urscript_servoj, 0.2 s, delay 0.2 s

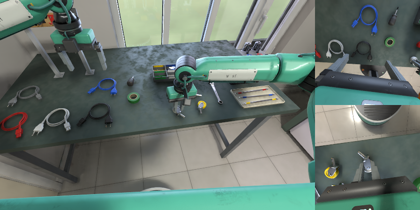R joints 92 36 -99 113 -91 82 68, 510 -115 35, 0 0 -100, -16 99 0, 20. L joints 106 47 -88 102 -77 101 -123, 566 233 226, 0 0 -100, 0 -100 0, 110. Torso joints 526. Camera 132 -3 513, 64 -3 -77, -4 -100 0
servoj([1.6110, 0.6252, -1.7305, 1.9748, -1.5967, 1.4334, 1.1849]) # right
rq_move(209) # right
servoj([1.8425, 0.8135, -1.5360, 1.7855, -1.3377, 1.7553, -2.1453]) # left
rq_move(0) # left
set_torso([0.526])

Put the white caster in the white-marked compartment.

servoj([1.7018, 0.6254, -1.6825, 1.9536, -1.4862, 1.4993, 1.0313]) # right
rq_move(221) # right
servoj([1.8439, 0.8130, -1.5354, 1.7849, -1.3366, 1.7566, -2.1451]) # left
